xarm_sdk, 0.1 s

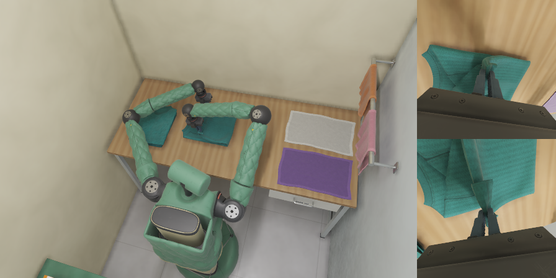R 596 129 941, -1 -23 -97, -1 -97 23, 8. L 805 128 941, 0 -23 -97, 0 -97 23, 8. Base. Camera -493 -424 2698, 49 23 -84, 27 -96 -10
right.set_servo_cartesian([596.4, 129.0, 940.8, 166.6, 0.2, -0.4])
right.set_gripper_position(63)
left.set_servo_cartesian([805.3, 128.0, 940.8, 166.4, 0.0, -0.2])
left.set_gripper_position(63)
base.move(0.0, 0.0, 0.0)

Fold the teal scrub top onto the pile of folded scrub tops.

right.set_servo_cartesian([596.9, 142.2, 917.3, 165.9, 0.3, -0.4])
right.set_gripper_position(58)
left.set_servo_cartesian([805.1, 140.5, 917.1, 165.6, 0.1, -0.2])
left.set_gripper_position(53)
base.move(0.2, -0.1, 0.0)
